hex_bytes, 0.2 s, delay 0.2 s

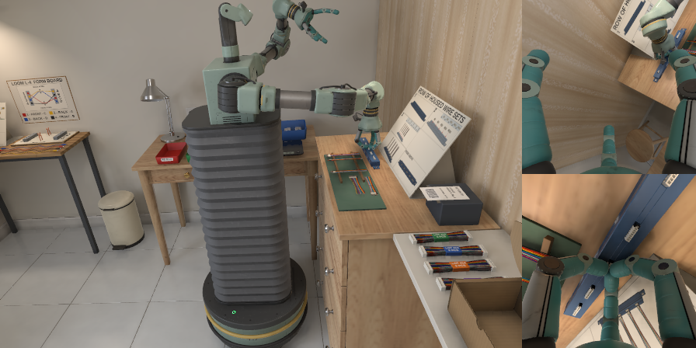R 406 617 1397, 1 100 0, 100 -1 -5, 2, tips 0 -10 131, 6 6 132, -5 6 132. L 265 159 1647, 75 49 -44, -61 25 -76, 142, tips 0 82 147, 71 -41 147, -71 -41 147. Base. Camera 1588, -4 45 89, 100 9 0

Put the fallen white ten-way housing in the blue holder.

8008057DC800800800F0F800800800800800800800800800800800800800800800000800800800800800800800800800800800800
